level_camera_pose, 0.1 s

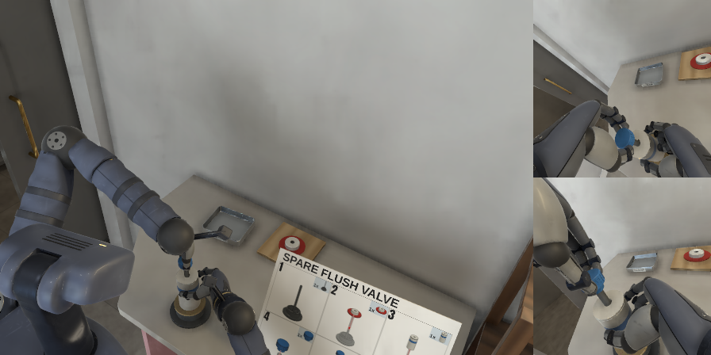R -155 965 748, -80 53 28, 33 0 95, 32, tips 21 14 124, 15 77 125, 6 45 63, -10 43 56, -22 41 51. L -161 870 749, 0 100 0, 21 0 -98, 26, tips 15 -26 124, 24 -67 125, 6 -69 125, -10 -41 57, -22 -41 51. Base. Camera 1078, 3 63 78, 100 -4 0
R461741437420553528533500595032t500500500i500500500m500500500r500500500l500500500 L460717437500600500521500402026t500500500i500500500m500500500r500500500l500500500 B500500500

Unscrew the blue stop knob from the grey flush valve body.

R462742437420553528533500594016t499532492i503470492 L460717437500600500565500424011t501482495i499511497m500511497r499498499
